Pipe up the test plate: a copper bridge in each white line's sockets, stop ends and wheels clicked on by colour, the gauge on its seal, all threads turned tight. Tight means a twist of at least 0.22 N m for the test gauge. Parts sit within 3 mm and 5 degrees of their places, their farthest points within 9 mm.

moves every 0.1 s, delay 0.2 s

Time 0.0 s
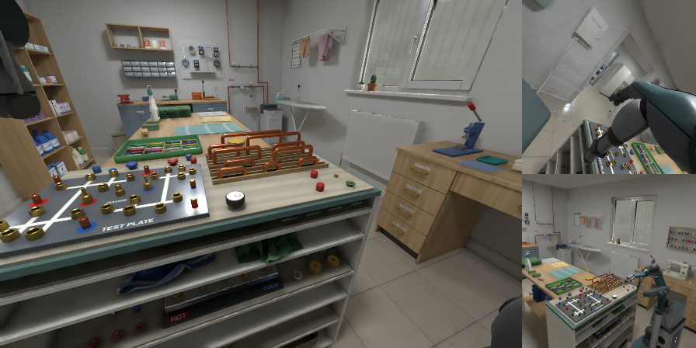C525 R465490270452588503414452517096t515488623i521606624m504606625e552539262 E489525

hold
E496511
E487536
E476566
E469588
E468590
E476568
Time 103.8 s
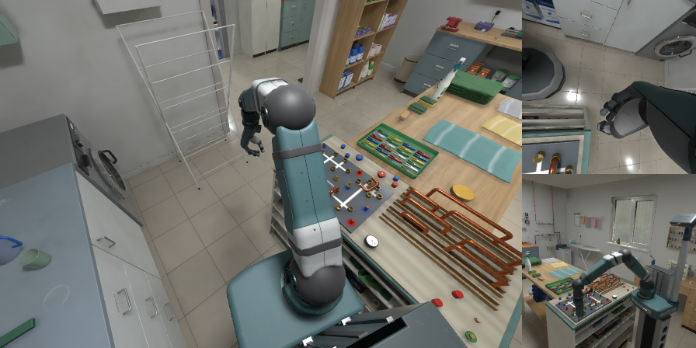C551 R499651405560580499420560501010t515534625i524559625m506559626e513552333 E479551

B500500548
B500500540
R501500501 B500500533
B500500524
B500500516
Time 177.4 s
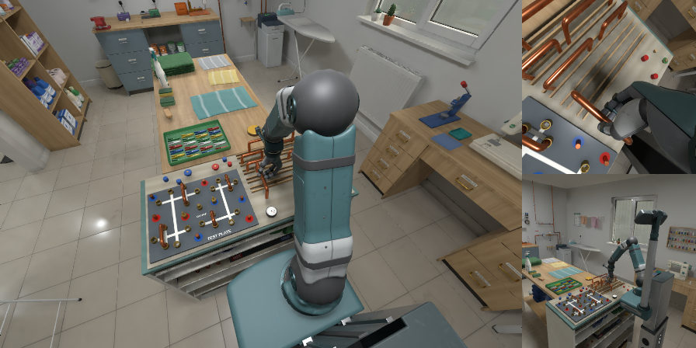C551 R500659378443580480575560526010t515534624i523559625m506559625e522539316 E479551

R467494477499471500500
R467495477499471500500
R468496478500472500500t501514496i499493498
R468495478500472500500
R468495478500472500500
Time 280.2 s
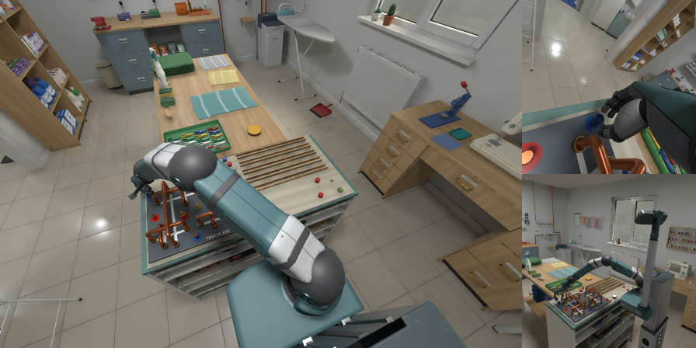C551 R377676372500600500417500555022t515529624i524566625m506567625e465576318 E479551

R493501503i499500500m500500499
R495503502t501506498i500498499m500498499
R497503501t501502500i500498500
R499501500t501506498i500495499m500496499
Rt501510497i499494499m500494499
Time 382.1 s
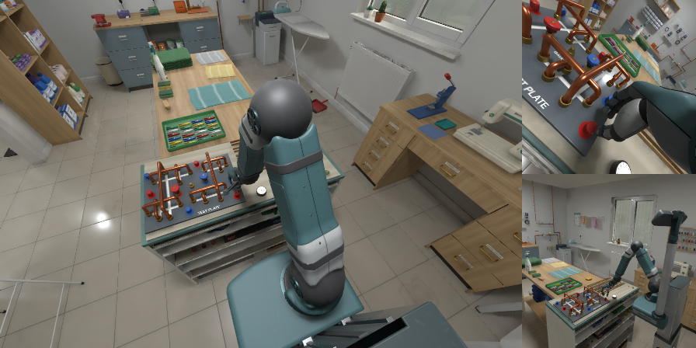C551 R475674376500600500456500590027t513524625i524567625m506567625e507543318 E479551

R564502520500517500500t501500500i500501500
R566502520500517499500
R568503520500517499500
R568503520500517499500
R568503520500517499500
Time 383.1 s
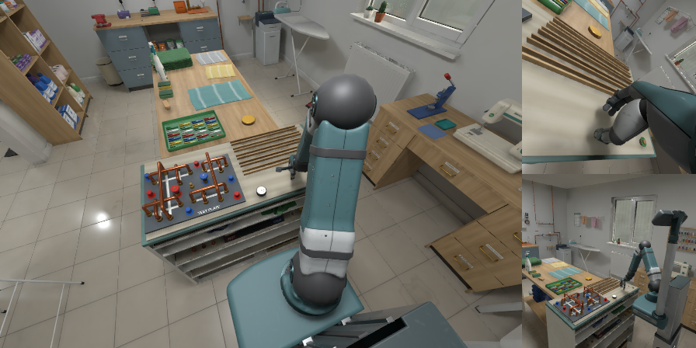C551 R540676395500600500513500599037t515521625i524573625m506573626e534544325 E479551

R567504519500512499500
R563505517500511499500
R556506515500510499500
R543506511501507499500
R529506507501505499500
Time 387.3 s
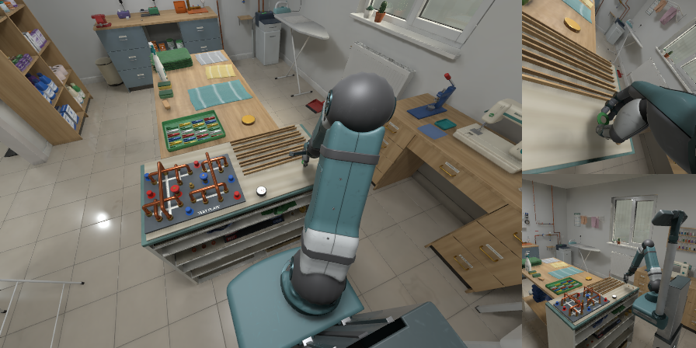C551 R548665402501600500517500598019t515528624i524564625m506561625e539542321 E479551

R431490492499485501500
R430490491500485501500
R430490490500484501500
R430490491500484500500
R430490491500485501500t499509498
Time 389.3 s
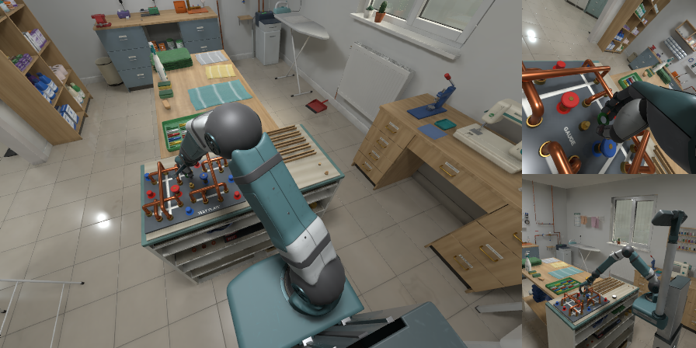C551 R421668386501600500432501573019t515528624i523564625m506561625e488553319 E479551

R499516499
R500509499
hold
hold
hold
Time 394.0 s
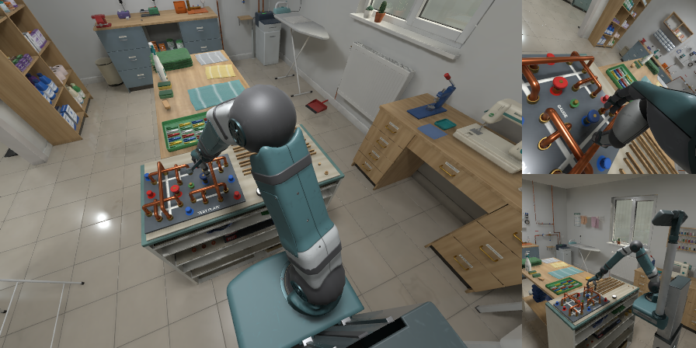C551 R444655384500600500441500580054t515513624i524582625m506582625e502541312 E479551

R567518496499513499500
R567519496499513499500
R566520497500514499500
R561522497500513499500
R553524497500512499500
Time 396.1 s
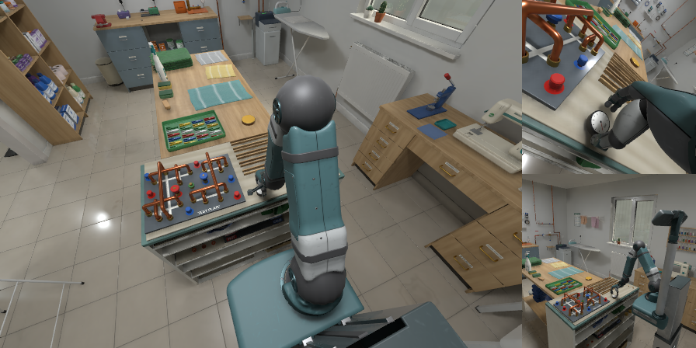C551 R501682378500600500477500597057t515511624i524583625m506583625e517545325 E479551

R500506500t500504500i500495500m500496500
Rt500504500i500495500m500496500
Rt500499500i500501500m500496500
Ri500501500m500496500
R500499499t500501500i500499500m500501500
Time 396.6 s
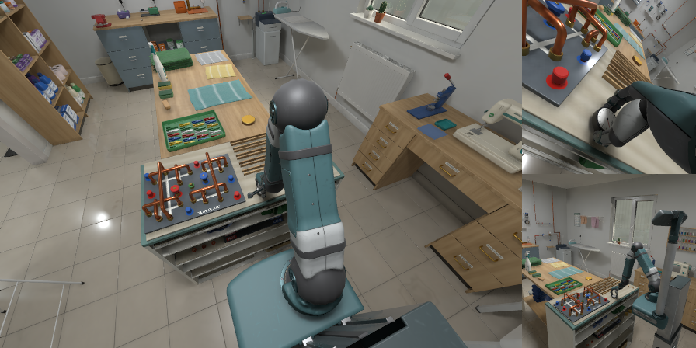C551 R501686378500600500477500597044t515517624i524575625m506576625e516548329 E479551

R500494499t501508499i500496500m500499500
R500487500t501515498i499493499m500496499
R500475500t501516497i499492498m500493498
R497463501500499500500
R485454501500496500500t501515497i499491498m500492498
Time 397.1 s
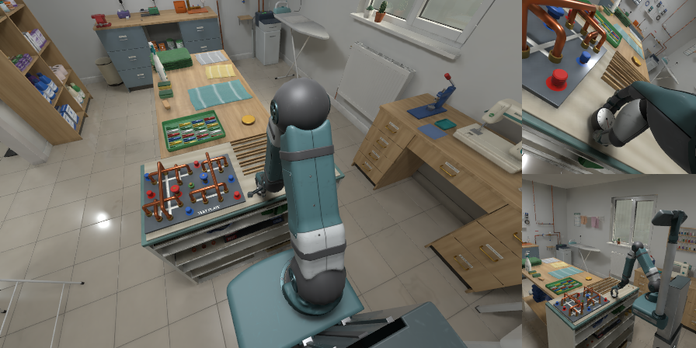C551 R501683377500600500477500597042t515518624i524575625m506575625e517546326 E479551

R472451502500493500500i499491499
R456458504500490500500
R444469505500487500500
R437480506500486500500
R433488506500486500500
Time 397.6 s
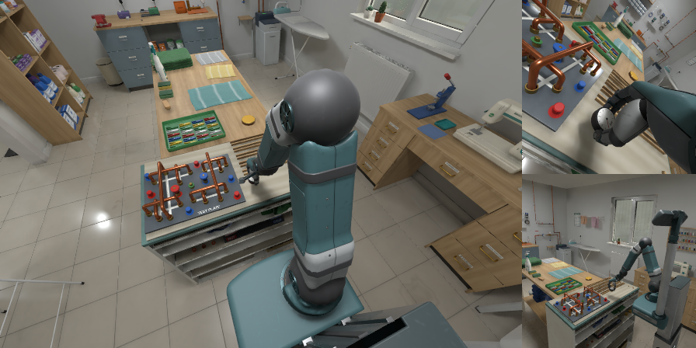C551 R490661379500600500468500595041t515518624i524575625m506574625e518535307 E479551

R431493505500487501500
R431494504500488501500
R431496504500489501500
R431499504500489501500
R432508504500490501500
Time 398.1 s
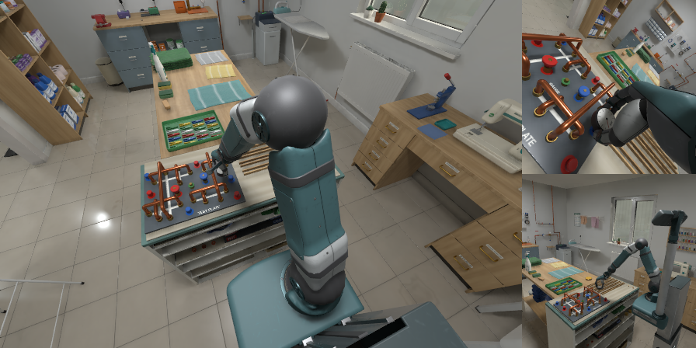C551 R457654383501600500446500584041t515518624i524575625m506574625e508538309 E479551

R436518504500492501500
R450531503500494501500
R465540502500496501500
R480537500501497501500
R491529500
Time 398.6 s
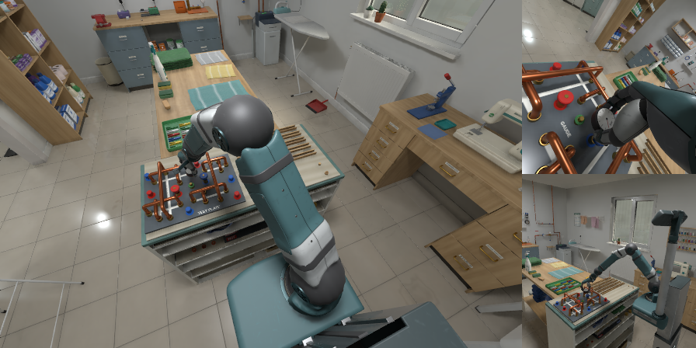C551 R425660386501600500433501574041t515518624i524575625m506574625e491550317 E479551

R497518499
R499509500
R500504500
hold
hold
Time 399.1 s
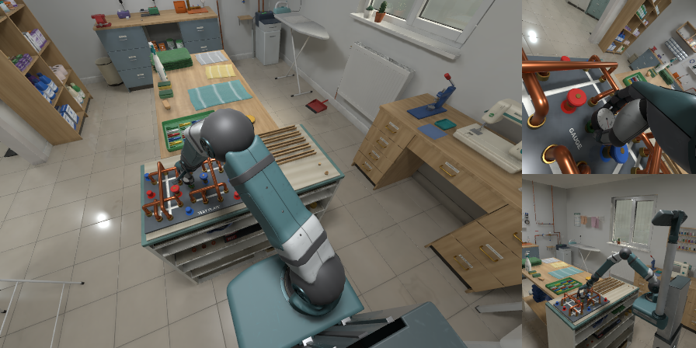C551 R419673386500600500431500572041t515518624i524575625m506574625e484558322 E479551

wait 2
R501500500
R501501500
R501503500t500515498m500493499
R501504500
R500504500
R500503500
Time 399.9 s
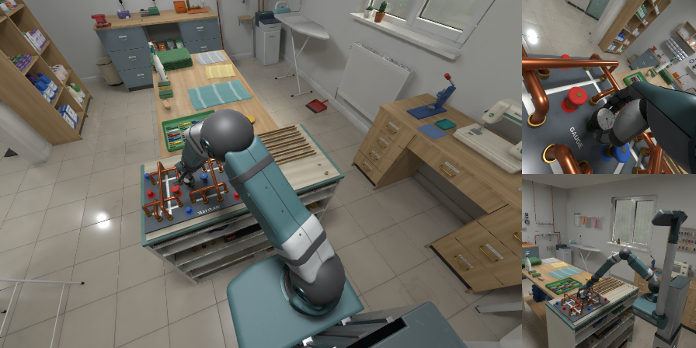C551 R419674386500600500431500573041t515518624i524575625m506574625e484559323 E479551

R500503500
R501503501
R501503501
hold
hold
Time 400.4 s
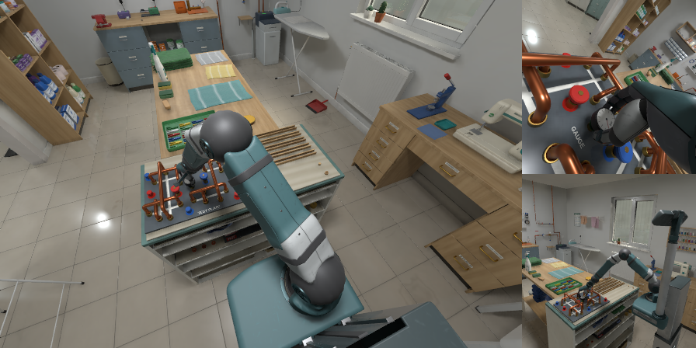C551 R419676386500600501431499572041t515518624i524574625m506574625e483559323 E479551

R501504501496507503500
R502504501493514507500
R503504502491519511500
R504504502491522513500
R505504501491523516500
R505504501492523518500
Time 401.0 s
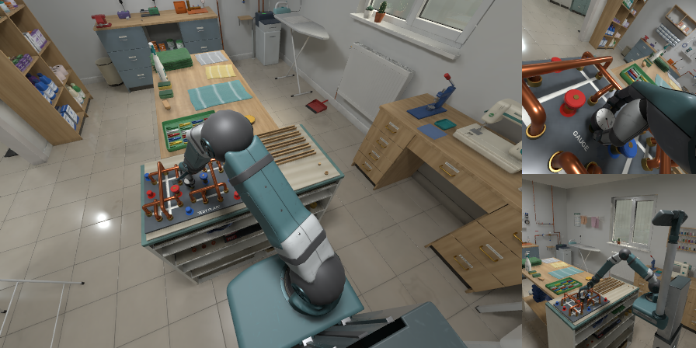C551 R419676386490599494444499583041t514518624i524574625m506573625e484559324 E479551

R505505500493522519500
R505505499494520519500t501513498i500494499m500496499
R504505499496517518500t500504500i500498500m500499500
R504505499497513516500t500499500i500501500m500501500
R502503499499508510500t500497500i499503500m500503500
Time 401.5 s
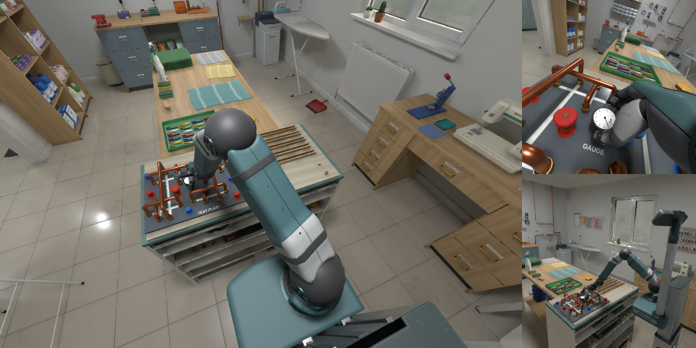C551 R420676386456589492481500598041t514518624i524574625m506573625e485559325 E479551

R501501500t500495500i499505500m500505500
R500494500t500494500i500507500m500507500
R500486500500499499500t501497500i500505500m500505500
R500479500503496496500i500502500
R499477500506491491500
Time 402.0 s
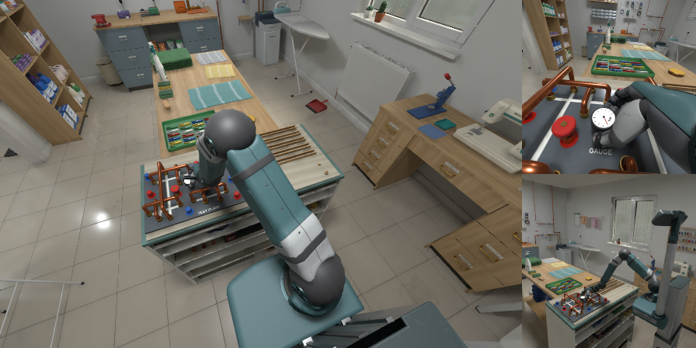C551 R420676386442581497494500600052t514512625i524580626m506579625e485560325 E479551

R493483504510484486500
R487490507513478481500t500507500i500494500m500494500
R483497510515475479500t500513500i500488500m500488500
R483501510515474479500t500512500i500488500m500488500
R488505507513477482500t500511500i500487500m500488500
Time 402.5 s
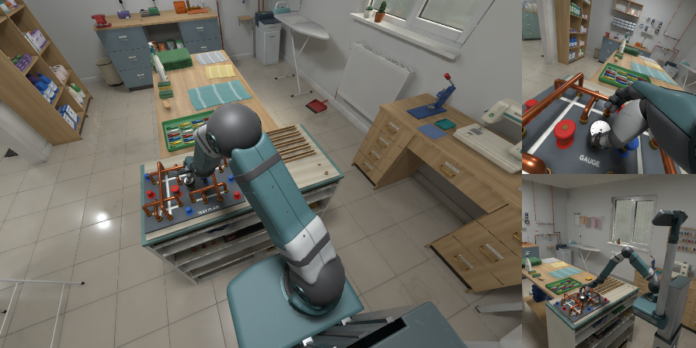C551 R419668387456590497476491597055t515511625i524582626m506582625e487555322 E479551

R492507504511481486500t500510500i500494500m500495500
R496507501508487491500t500504500i500494500m500495500
R498507499504492495500t500502499i500498499m500499500
R500507499502497498500t500504498i500496499m500497499
R501506500t500502500i500499500m500498500
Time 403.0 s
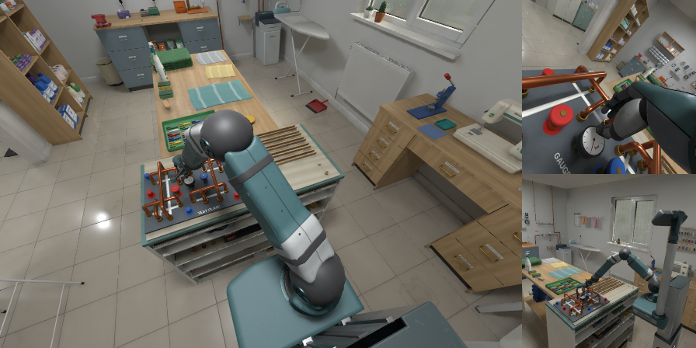C551 R414670391489599509434486574021t515529625i524565626m506565625e484559323 E479551

R504506503500501500500t500505499i500498499m500498499
R507506505t501510498i499496499m500496499
R510506505500502500500t500514496i499493498m500494498
R512505503500502500500
R512503500m500497499
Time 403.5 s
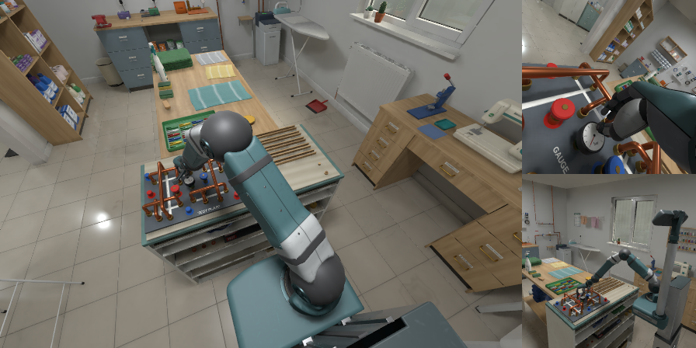C551 R414671392491599510432486572014t517532624i524561625m506562624e483560324 E479551

R511501497t497486504i501506502m500505502
R509501493t497482505
R507501491t497481505m500504502
R505503490t497481505
R502504489499499500500t498482504i500501500
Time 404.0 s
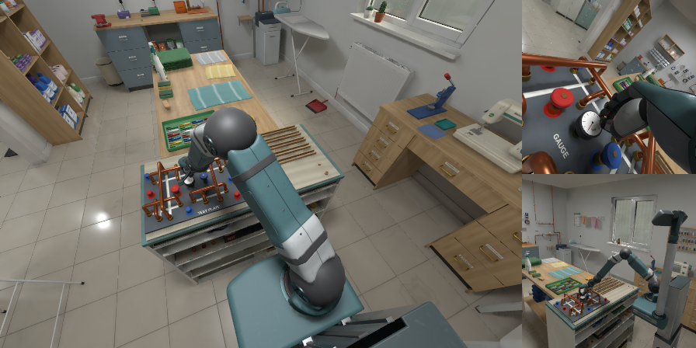C551 R420672391491599511433486573005t516541621i524560625m506561625e486558323 E479551

R499505488t498483503
R497506488499498499500t499484503
R494506490499498499500t500484503
R492506492499498500500t501484503
R491507494500498500500
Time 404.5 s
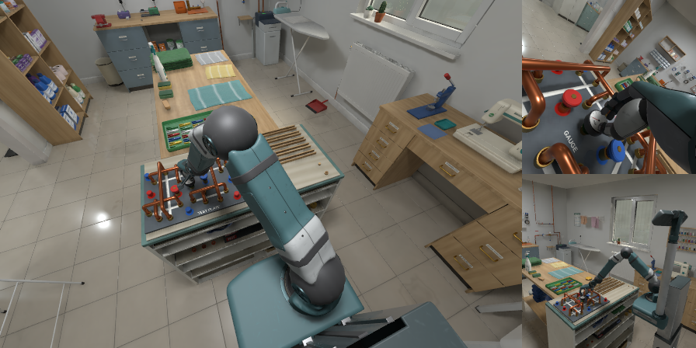C551 R420671386490599511432486572014t513533624i524562625m506562625e486556321 E479551

R491507497t503487502
R490508500499499500500
R490508503t504489501
R492508505t504492501
R494509507500500500500t504494500
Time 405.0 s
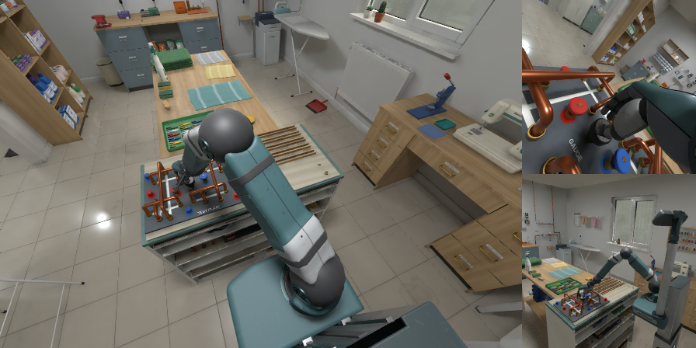C551 R415671385490599510430486570020t513527626i524562625m506562625e484557321 E479551

R496509509500501500500t504498500
R499509511t503502500
R502509511501502501500t500503500
R505508511501502501500t498504500
Rt496504500
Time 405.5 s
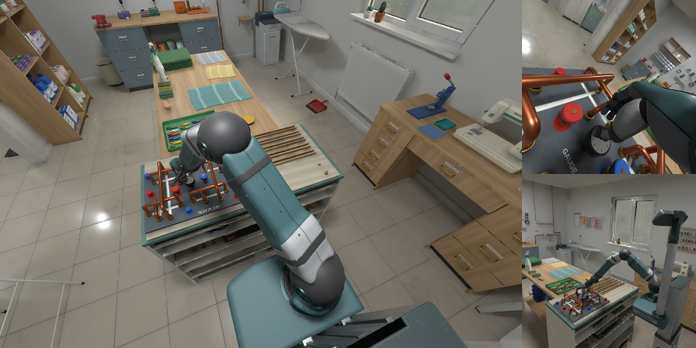C551 R412671389491599509430487571025t519523626i524562625m506562625e482559323 E479551

Rt494503500
R501507502t494502500
Rt495500500
Rt495499500
hold
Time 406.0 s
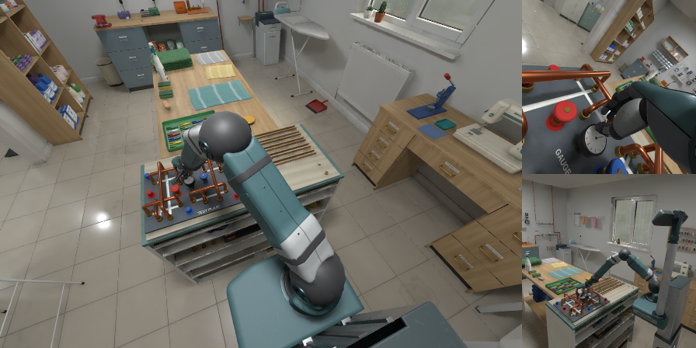C551 R413671391491599510432486572016t517532625i524562625m506562625e483560324 E479551

hold
R505506504500501500500
R508505507500502500500t497497500
R511505506
R512505502500501500500t497495501
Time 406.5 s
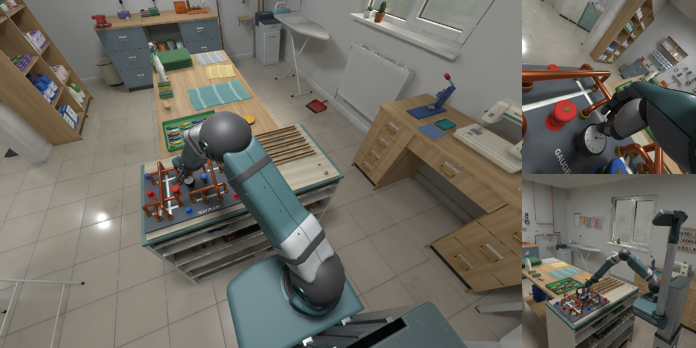C551 R414672392491599510432486572014t515534624i524562625m506562625e483560324 E479551

R512504498500501500500
R511504496500501500500t497493502
R510504494t498491502
R508504491t498490502
R505504489500499500500t499489502
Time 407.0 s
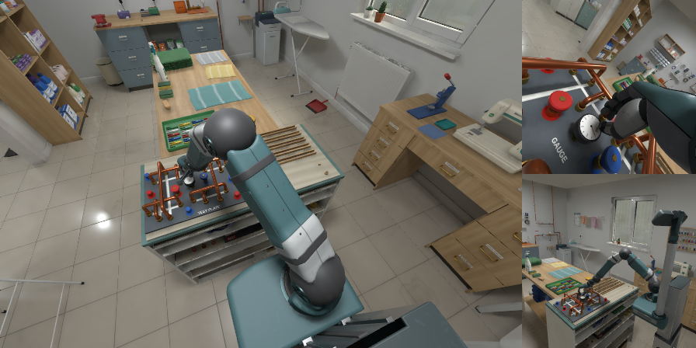C551 R419672392491599510434486574011t514536623i524562625m506562625e485558324 E479551

R502504489t500488503
R499504489499498499500
R496504489t501488503
R494505490499498500500t502489502
R492505491500498500500t503489502
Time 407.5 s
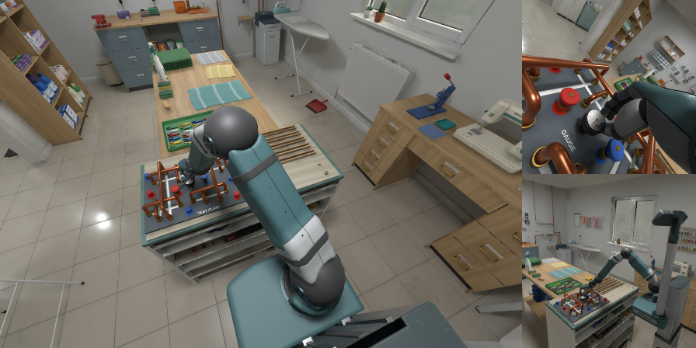C551 R421672387491599511433486573014t512534624i524562625m506562625e486556322 E479551

R490506494500498500500t504490502
R489506497
R489506500499499500500t505492502
R489506503t505493501
R491507506t505495501
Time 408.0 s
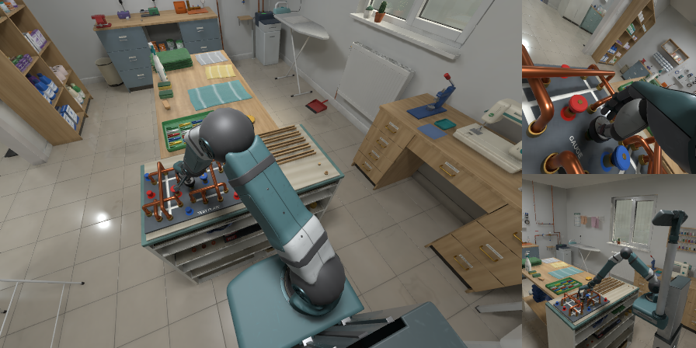C551 R416671384490599510430486570018t512529625i524562625m506562625e484557321 E479551

R493507508t504498500
R496507510500501501500t503500500
R499507511500502501500t501502500
R503507512t499503500
R505507511501502500500t498503500
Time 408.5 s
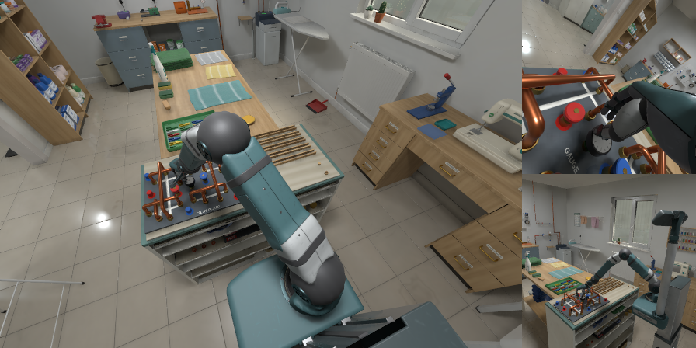C551 R412671388491599510430487570022t518525625i524562625m506562625e482559322 E479551

R508506510t496501500
R510506508501502500500t494500500
R512505505500502500500t493498500
R513505502500502500500t492496501
R513504499t493493501
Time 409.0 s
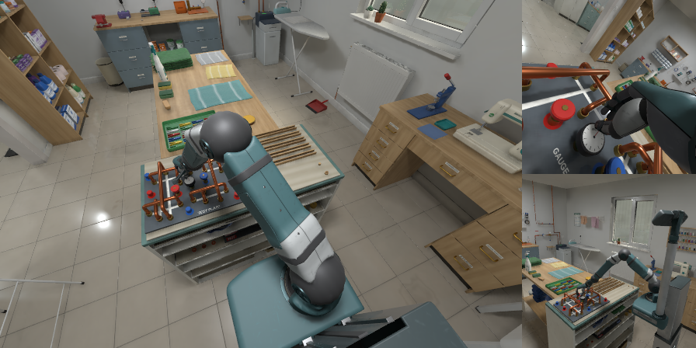C551 R415672392491599510432486572013t520534624i524562625m506562625e483560324 E479551

R512504496t494491502
R510504494t495489502
R508504491t497488502
R505504490t498487503
R502504489500499500500t499487503
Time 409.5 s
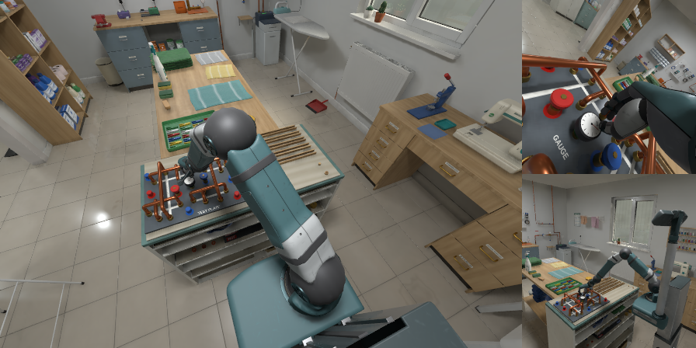C551 R420672391491599511434486574010t513537623i524562625m506562625e486558324 E479551

R499504488t500488503
R497505489499498499500t501488502
R494505490499498499500t502489502
R491505492500498500500t503489502
R490506495500498500500t504490502
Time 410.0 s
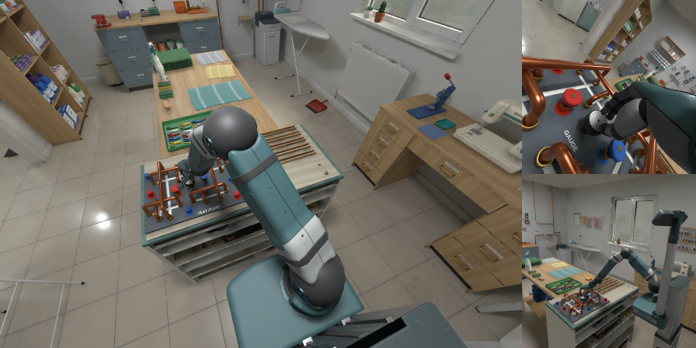C551 R420672387490599511433485572015t512533624i524562625m506562625e486556321 E479551

R489506497t505491502
R489506500499499500500t505493501
R490507503t506495501
R491507506t506497501
R493507508t505499501
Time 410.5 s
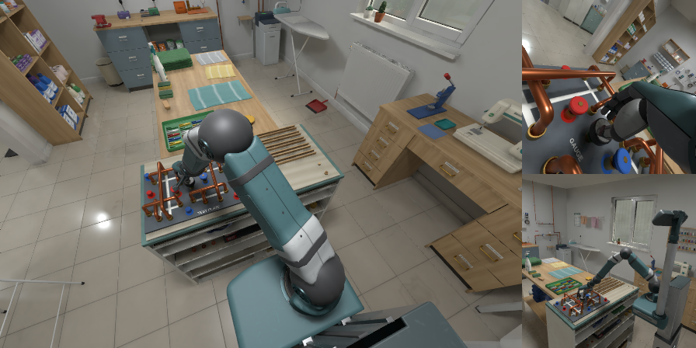C551 R415672385491599510430486570021t512526625i524562625m506562625e483557321 E479551

R496507510500501501500t504499501
R499507511500502501500t502501500
R502507511t500502500
R504507510500502500500t498502500
R504506507t496502500
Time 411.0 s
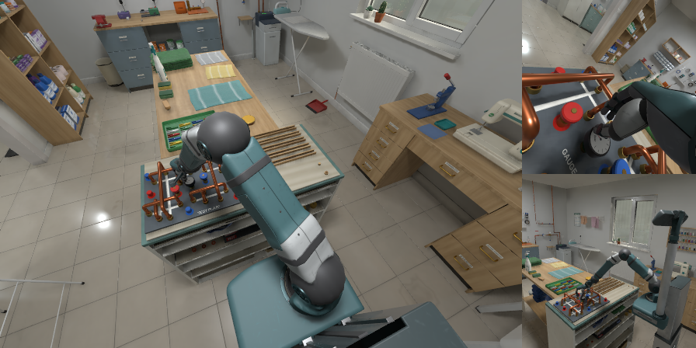C551 R412672389491599509431487571021t519527625i524562625m506562625e482560323 E479551

Rt495501500
Rt495500500
R501506502501500500500t495499500
R501505502t495498500
hold
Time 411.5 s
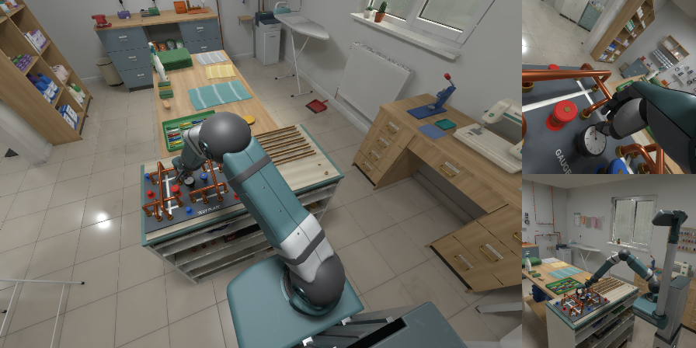C551 R413672391491599509432487572015t518532625i524562625m506562625e483560324 E479551

hold
Rt498496501
R502505502
R506505504500501500500t499495501
R510505505500502500500
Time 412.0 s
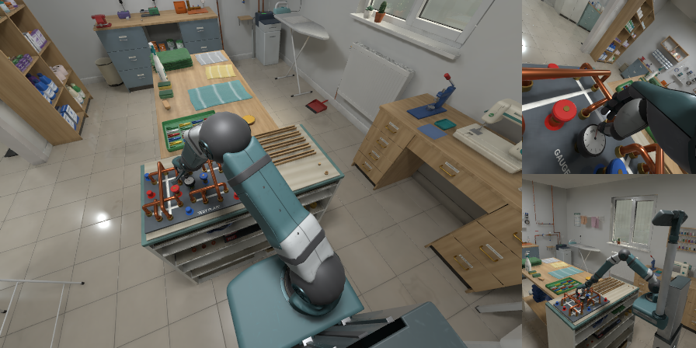C551 R413672392491599510432486572014t514533624i524562625m506562625e483561324 E479551

R512505504500502500500t498494501
R512505501t497493501
R512504497500501500500t497492502
R511504495t497490502
R510504492t498489502
